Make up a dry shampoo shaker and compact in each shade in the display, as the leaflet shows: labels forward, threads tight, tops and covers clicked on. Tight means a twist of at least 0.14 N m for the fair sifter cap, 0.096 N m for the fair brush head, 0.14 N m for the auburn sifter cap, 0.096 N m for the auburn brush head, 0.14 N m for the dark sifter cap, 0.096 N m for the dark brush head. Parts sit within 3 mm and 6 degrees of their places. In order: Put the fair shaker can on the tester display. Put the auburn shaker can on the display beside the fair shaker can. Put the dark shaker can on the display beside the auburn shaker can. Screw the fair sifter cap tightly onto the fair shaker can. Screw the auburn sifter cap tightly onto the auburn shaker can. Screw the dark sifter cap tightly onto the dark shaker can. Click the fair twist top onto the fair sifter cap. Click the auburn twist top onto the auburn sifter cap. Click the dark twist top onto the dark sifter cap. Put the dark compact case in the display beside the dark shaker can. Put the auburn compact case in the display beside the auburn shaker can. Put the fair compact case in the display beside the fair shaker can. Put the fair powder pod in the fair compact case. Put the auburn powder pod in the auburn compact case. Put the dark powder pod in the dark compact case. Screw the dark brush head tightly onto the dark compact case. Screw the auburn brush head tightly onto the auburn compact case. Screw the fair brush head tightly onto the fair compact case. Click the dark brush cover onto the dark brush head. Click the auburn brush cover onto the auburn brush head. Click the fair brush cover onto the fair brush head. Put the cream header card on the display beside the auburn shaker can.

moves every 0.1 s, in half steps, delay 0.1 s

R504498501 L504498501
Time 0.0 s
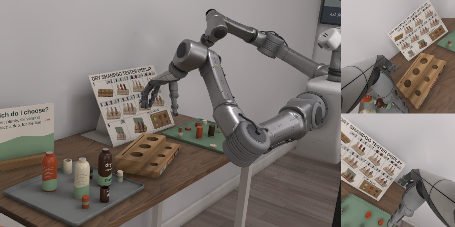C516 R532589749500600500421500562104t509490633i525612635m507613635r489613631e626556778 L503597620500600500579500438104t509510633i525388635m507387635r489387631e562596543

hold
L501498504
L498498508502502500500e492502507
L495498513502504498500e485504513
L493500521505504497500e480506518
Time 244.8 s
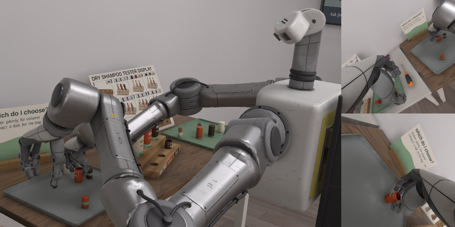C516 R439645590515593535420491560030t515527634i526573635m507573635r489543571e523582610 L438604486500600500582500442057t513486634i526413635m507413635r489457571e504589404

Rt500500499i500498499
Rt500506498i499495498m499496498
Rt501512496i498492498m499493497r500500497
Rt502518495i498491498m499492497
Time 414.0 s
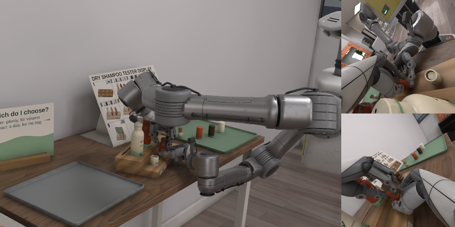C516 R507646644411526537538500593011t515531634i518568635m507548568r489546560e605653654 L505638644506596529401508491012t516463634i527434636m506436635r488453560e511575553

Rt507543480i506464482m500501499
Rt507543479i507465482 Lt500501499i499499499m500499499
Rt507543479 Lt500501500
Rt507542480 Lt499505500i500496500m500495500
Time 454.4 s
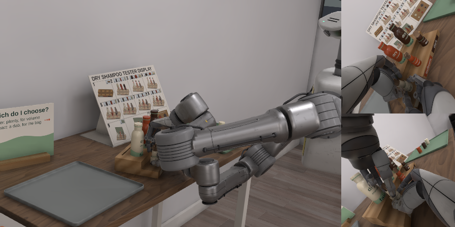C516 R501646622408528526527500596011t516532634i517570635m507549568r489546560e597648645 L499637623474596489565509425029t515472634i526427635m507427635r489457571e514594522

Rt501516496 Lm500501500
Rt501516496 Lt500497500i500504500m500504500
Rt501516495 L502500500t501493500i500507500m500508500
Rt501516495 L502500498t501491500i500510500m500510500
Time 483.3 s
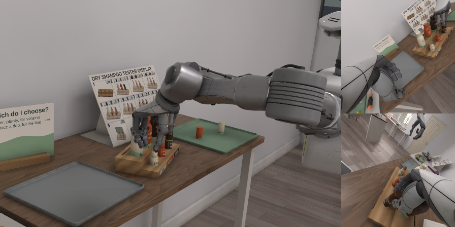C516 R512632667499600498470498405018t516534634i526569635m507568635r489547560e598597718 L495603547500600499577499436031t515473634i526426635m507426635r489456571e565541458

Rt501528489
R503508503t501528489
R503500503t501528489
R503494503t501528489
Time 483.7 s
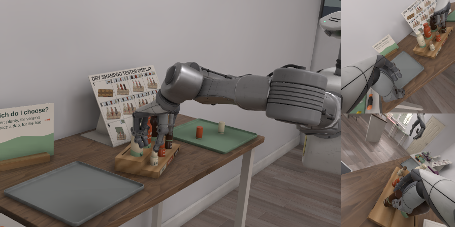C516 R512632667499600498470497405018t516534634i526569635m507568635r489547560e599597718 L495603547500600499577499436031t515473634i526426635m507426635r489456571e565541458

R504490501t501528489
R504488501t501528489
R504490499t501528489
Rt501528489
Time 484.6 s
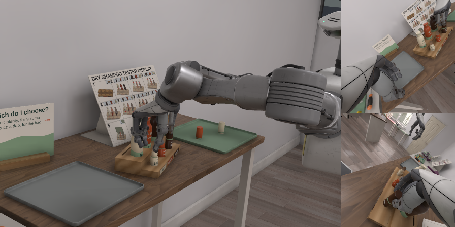C516 R512631667499600498469498405018t516534634i526569635m507568635r489547560e599596719 L495603547500600499577499436031t515473634i526426635m507426635r489456571e565541458

R504504501500504500500t500528489
Rt500528489
Rt500528489
Rt500528489
Rt500515496i499492498m500493498
Rt500500501i500499500m500499500
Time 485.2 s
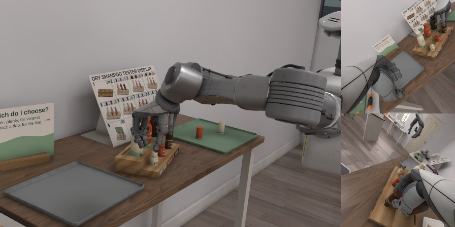C516 R512632667499600498466498406018t516534634i526569635m507568635r489547560e599597719 L495603547500600499577499436031t515473634i526426635m507426635r489456571e565541458

Rt500499500i500501500m500501500
hold
Rt500500499i499501500m500501500
Ri500501500m500501500
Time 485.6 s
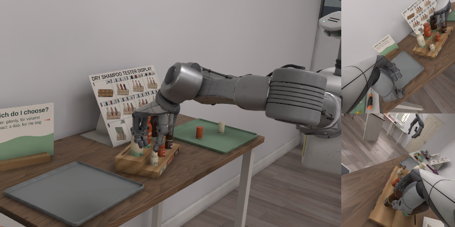C516 R512632667500600498466498406023t515531634i526571635m507570635r489547560e599597719 L495603547500600499577499436031t515473634i526426635m507426635r489456571e565541458

Rt499496500i500505500m500505500
Rt499491500i500509500m500510500r500498505
R502486500t499492500i499507500m500508500
R502462500t499496500i499503500m500503500r500499506
R513444515i500499500r500499506
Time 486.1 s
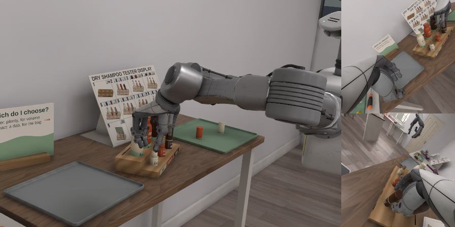C516 R512632667500600498466498406038t514524634i526578636m507578635r489545564e599597719 L495603547500600499577499436031t515473634i526426635m507426635r489456571e565541458

R532442542500502500500i500499500r500499505
R548460568r500498504e547476539
R561492583500502498500r500499502e562488543
R564516590500504498500e569502540
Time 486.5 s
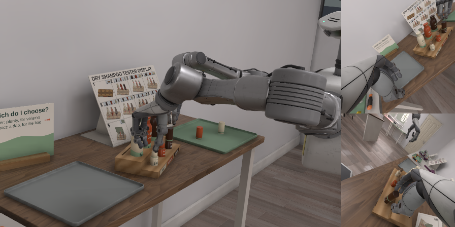C516 R517621674499600498466498406038t514524634i526578636m507578635r489544570e604591724 L495603547500600500577499436031t515473634i526426635m507426635r489456571e565541458

R566528592500504498500e574508537
R566530590e573506533
R564530590502502498500
R564530590502504498500
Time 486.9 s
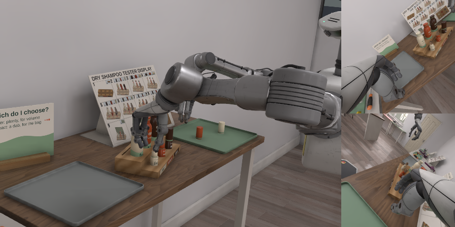C516 R530626693499600499463499407038t514524634i526578636m507578635r489543571e621592733 L495603547500600499577499436031t515473634i526426635m507426635r489456571e565541458

R564530590
R557526576500502498500
R539518554500502498500
R524510530
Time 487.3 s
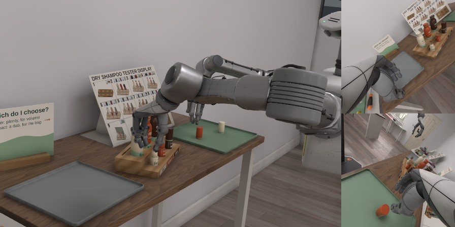C516 R542632711500600499461499408038t514524634i526578636m507578635r489543571e635593737 L495603547500600499577499436031t515473634i526426635m507426635r489456571e565541458

R513504515
R508502508
R505500505
hold
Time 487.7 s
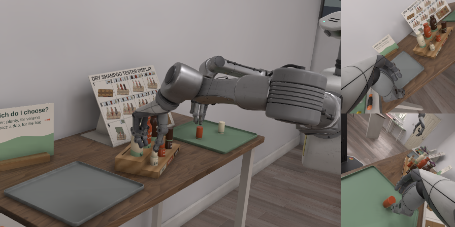C516 R546634716500600500461500408038t514524634i526578636m507578635r489543571e639593738 L495603547500600499577499436031t515473634i526426635m507426635r489456571e565541458

hold
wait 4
R500500498
hold
R502498498
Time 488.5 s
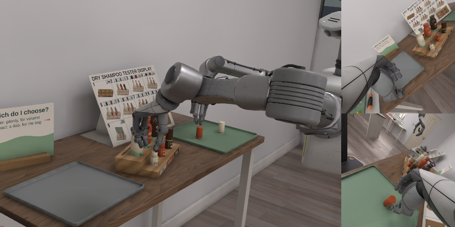C516 R546634716501600500461500408038t514524634i526578636m507578635r489543571e638593738 L495603547500600499577499436031t515473634i526426635m507426635r489456571e565541458

hold
R502500500
R502510500
R500522498
R500532498502500502500
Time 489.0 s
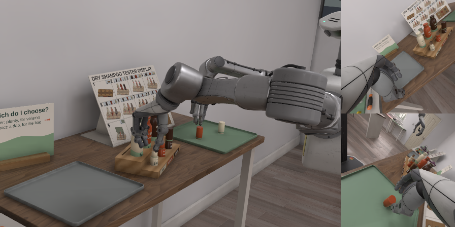C516 R546635716501600500461500408038t514524634i526578636m507578635r489543571e638593738 L495603547500600499577499436031t515473634i526426635m507426635r489456571e565541458

R500538498
R502534498
R502526498
R502512500
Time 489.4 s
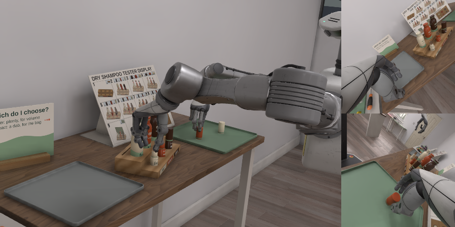C516 R545642716500600500461500408038t514524634i526578636m507578635r489543571e639597737 L495603547500600499577499436031t515473634i526426635m507426635r489456571e565541458

R502504500
hold
hold
R502502498t500503500i500496500m500497500
R502504498498500500500t501506500i500493500m500493500
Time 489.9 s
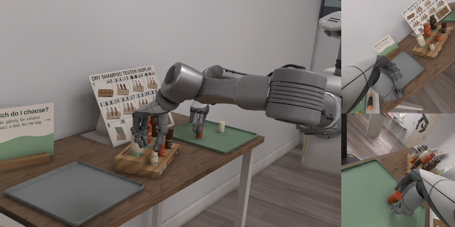C516 R545644716500600500461500408038t514524634i526578636m507578635r489543571e639598737 L495603547500600499577499436031t515473634i526426635m507426635r489456571e565541458

Rt501509500i500490500m500490500
R502500500500502500500t502510500i500494500m500495500
Rt501503500i500494500m500495500
R502498498500500500500t500502499i500497499m500499499
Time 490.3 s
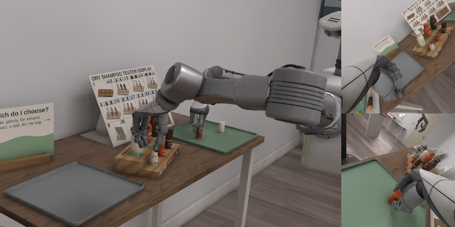C516 R545645716500600500460500408022t515531635i526570636m507569635r489543571e639598737 L495603547500600499577499436031t515473634i526426635m507426635r489456571e565541458

Rt500509497i499493498m500495498r500500498
Rt502518495i498491497m500493497r500500497
Rt502520494i498491497m500493497r500500497
R502496500t502520494i498489497m499492497r500500497
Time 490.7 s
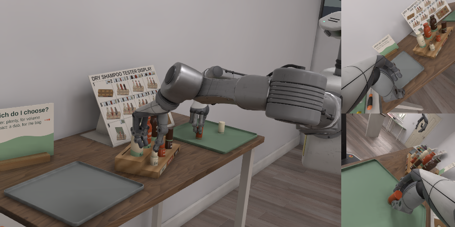C516 R545645716500600500460500408020t515532634i526568636m507567635r489543569e639598737 L495603547500600499577499436031t515473634i526426635m507426635r489456571e565541458

R501478494t502519494r500500497e493484503
R500458484t501519494r500500497
R494448452t501519494r500500497
R487454419t501519494r500501497
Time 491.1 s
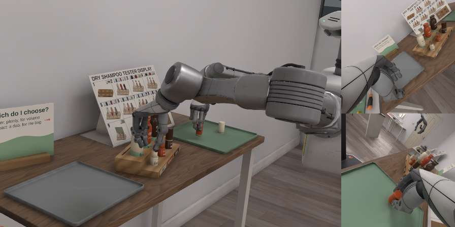C516 R545640713500600500460500408019t516532634i525568636m506567634r489543565e639595737 L495603547500600499577499436031t515473634i526426635m507426635r489456571e565541458

R484462398t501519494r500501497
R481470393t501519494
R481474393t501519494r500501498
R476474394t501519494
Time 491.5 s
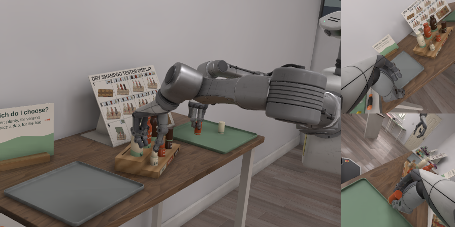C516 R541633692500600500460500408019t516532634i525568636m506567634r489544562e633595736 L495603547500600499577499436031t515473634i526426635m507426635r489456571e565541458

R470474397t501519494i498488496r500501499
R459472401t501519494r500502499
R447472408t501519494
R437474414t501519494
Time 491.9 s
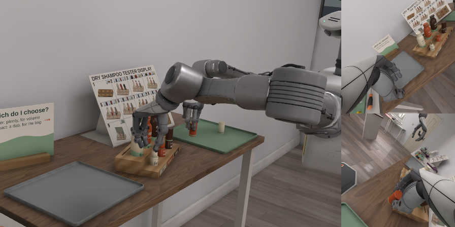C516 R533627671500600500460500408019t516532634i525568636m506567634r489546560e620596732 L495603547500600499577499436031t515473634i526426635m507426635r489456571e565541458

R427474422t500519494
R422472427t500519494e407478447
R419472433t500519494e411476441
R424474436t500519494
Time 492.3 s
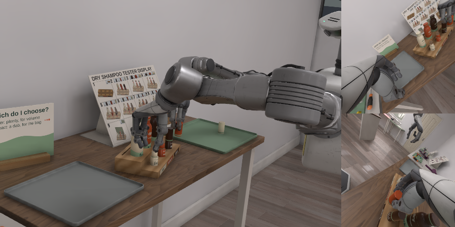C516 R520623657501600500461500408019t516532634i525568636m506567634r489547560e601593721 L495603547500600499577499436031t515473634i526426635m507426635r489456571e565541458

R445480453t500519494m500493498
R465486472t500519494
R482492488t500519494
R491494494t500519494
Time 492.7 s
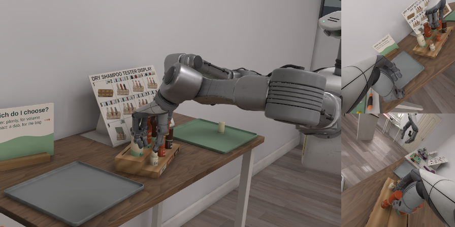C516 R507619645501600500461500408019t516532634i525568636m506567635r489547560e588590711 L495603547500600499577499436031t515473634i526426635m507426635r489456571e565541458

R497498497t500519494
R498498498t500519494
Rt500519494
Rt499519494
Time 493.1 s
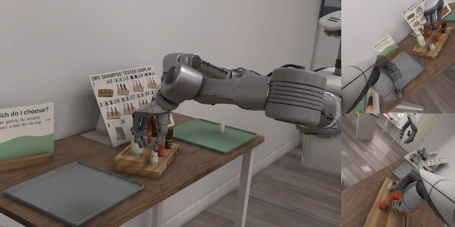C516 R505618645500600500460500408019t516532634i525568636m506567635r489547560e587590710 L495603547500600499577499436031t515473634i526426635m507426635r489456571e565541458

R502498500t499519494
Rt499519494
Rt499519494
Rt499519494
Rt499519494
Rt499519494
R505498503t499519494
Rt499519494i499488496
Rt499518494
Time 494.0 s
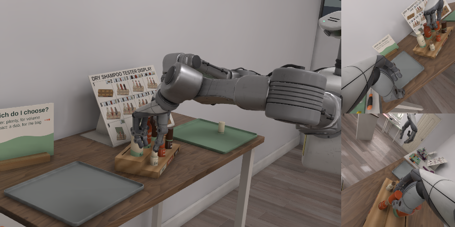C516 R505618645500600500460500408019t516532634i525568636m506567635r489547560e587590710 L495603547500600499577499436031t515473634i526426635m507426635r489456571e565541458

Rt498518494
Rt498519494
Rt498519494
R502502502498500500500t500527490i497485494m500489495
R502510502494500499500t500529489i497484494m500488495
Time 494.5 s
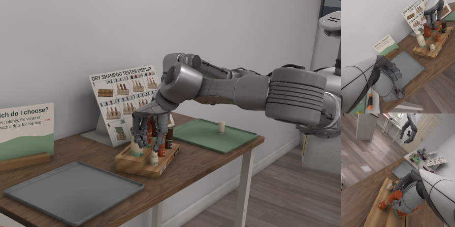C516 R505618645500600500460500408019t516532634i526568636m506567635r489547560e587590710 L495603547500600499577499436031t515473634i526426635m507426635r489456571e565541458

R502516502494500499500t500530489i497483494
R502520502496500499500t500530489m500488495
R504522501t500530489
R504524501t500529489
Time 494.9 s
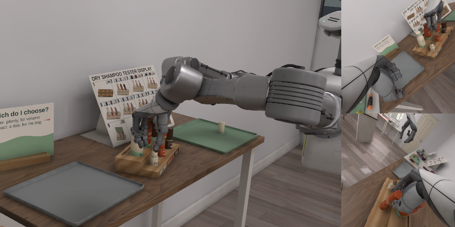C516 R505622645501600496460497408018t516533634i527567635m507567635r489547560e587592710 L495603547500600499577499436031t515473634i526426635m507426635r489456571e565541458

R504526501t500529489
R502528500t500529489
R502526500t500528489
R504524501t500528489
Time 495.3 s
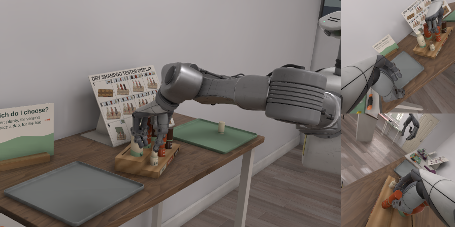C516 R505628645501600496460497408018t516533634i527567635m507567635r489547560e588596709 L495603547500600499577499436031t515473634i526426635m507426635r489456571e565541458

R504520501t500528489
R504514501t500528489
R502510500t500528489
R502510500t500528489
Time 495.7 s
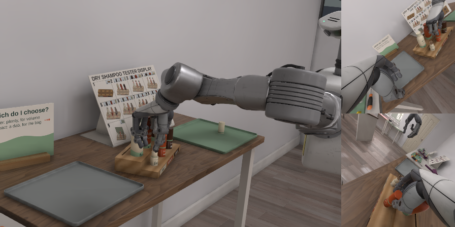C516 R505632645501600496460497408018t516533634i527567635m507567635r489547560e589598709 L495603547500600499577499436031t515473634i526426635m507426635r489456571e565541458

R504512501t500529489i496483494
Rt500529489
R503506503t500529489
R502498502t500529489
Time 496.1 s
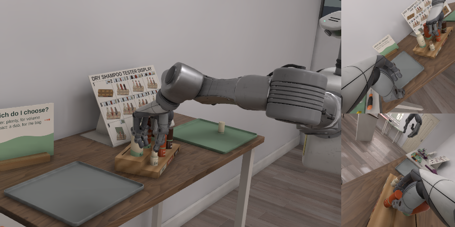C516 R505633645501600496461497408018t516533634i526568635m507567635r489547560e589599709 L495603547500600499577499436031t515473634i526426635m507426635r489456571e565541458

R504492501t500529489
R504488501t500529489
R504486501t500529489
Rt500529489
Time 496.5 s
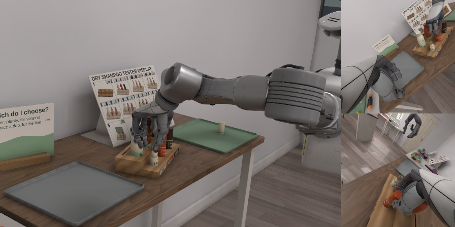C516 R505631645501600496460497408018t516533634i526568636m507567635r489547560e589598709 L495603547501600499577499436031t515473634i526426635m507426635r489456571e565541458

Rt500529489
Rt500528489
Rt500528489
R502500500t500528489
R502506500t500528489
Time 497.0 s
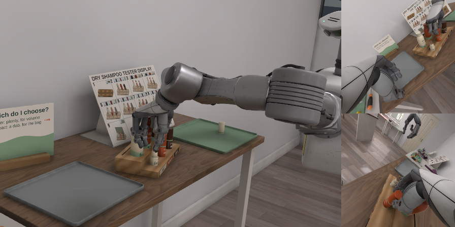C516 R505631645501600496460497408018t516533634i526568636m507567635r489547560e589598709 L495603547500600499577499436031t515473634i526426635m507426635r489456571e565541458

R504508501t500529489
R504504501t500529489
R504500501t500529489
Rt500528489
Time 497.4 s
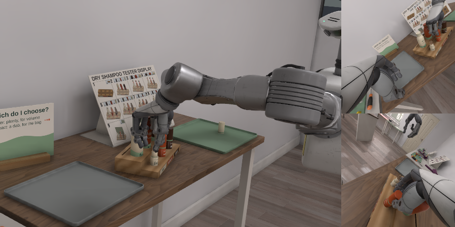C516 R505632645501600496460497408018t516533634i526568636m507567635r489547560e589598709 L495603547500600499577499436031t515473634i526426635m507426635r489456571e565541458

Rt500528489
Rt500515496i498491497m500494498
Rt500501500i500500501m500499500
Rt500499500i500501500m500501500
hold
Rt500500499i500501499m500501499
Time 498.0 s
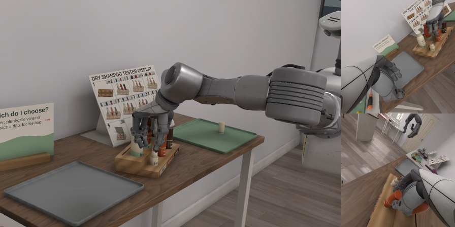C516 R505632645501600496460497408022t515531634i527569636m507568635r489547560e589598709 L495603547500600499577499436031t515473634i526426635m507426635r489456571e565541458

Rm500501500
Rt499496500i500505500m500505500
Rt499492500i499509500m500510500r500498505
R502486500i499507500
R502464500t499497500m500504500r500499506
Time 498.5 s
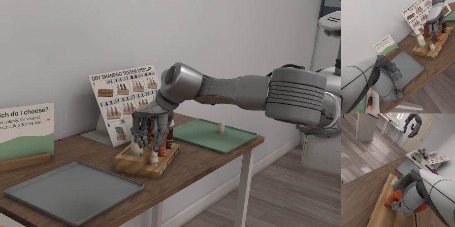C516 R505632645501600496460497408031t515527634i526574636m507573635r489547561e589598709 L495603547500600499577499436031t515473634i526426635m507426635r489456571e565541458

R512444513r500499506
R529434537r500499505
R547448564r500498504
R560476581500500500500r500499502
